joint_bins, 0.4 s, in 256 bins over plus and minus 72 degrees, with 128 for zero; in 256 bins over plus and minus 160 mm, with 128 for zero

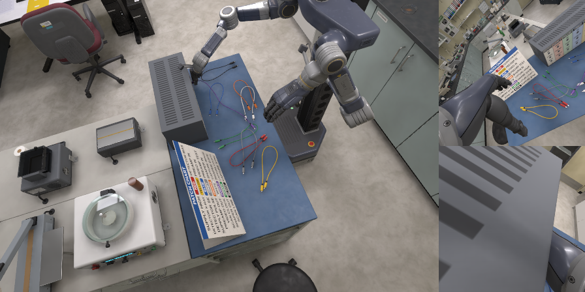R joints 12 82 -93 52 59 -90 133, 648 -153 895, 21 21 -95, 6 -98 -20, 0, tips 17 36 106, 18 56 108, 7 45 63, -10 43 56, -22 42 51. L joints 81 98 -30 86 90 -113 8, 375 432 1261, 0 0 -100, -100 0 0, 96, tips 15 12 123, 21 -106 124, 4 -106 125, -13 -107 122, -28 -104 102. Torso joints 566. Base. Camera 642 891 1994, -2 -47 -88, -96 27 -12

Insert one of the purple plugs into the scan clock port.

133 129 126 137 130 127 132 0 128 128 128 128 128 128 128 128 128 128 128 128 128 128 128 129 128 129 129 128 128 128 255 128 128 128 128 128 128 128 128 128 128 128 128 128 128 128 128 128 128 128
